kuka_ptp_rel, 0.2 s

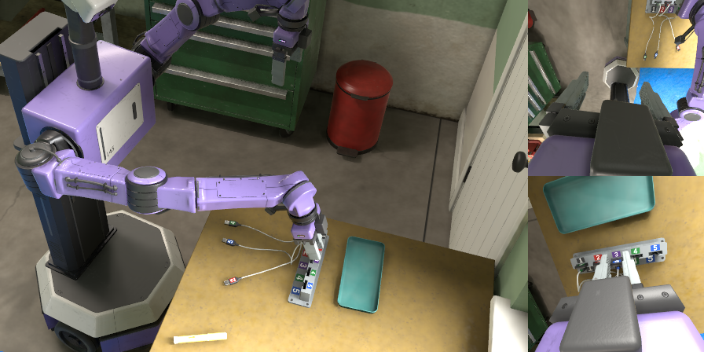R joints 101 1 73 33 -53 -85 47, 726 -61 84, 33 6 -94, 17 -99 0, 25. L joints 149 -3 18 33 62 -159 83, 522 155 424, 0 0 -100, 0 -100 0, 94. Torso joints 568. Camera 959 -1032 1407, -25 63 -73, 90 43 6

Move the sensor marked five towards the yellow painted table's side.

R: PTP_REL {A1 1.31, A2 0.72, A3 0.32, A4 -0.75, A5 1.47, A6 -1.86, A7 -0.87}
R: GRIP(0.0)
L: PTP_REL {A1 -0.10, A2 -0.04, A3 0.02, A4 -0.15, A5 0.15, A6 -0.19, A7 0.19}
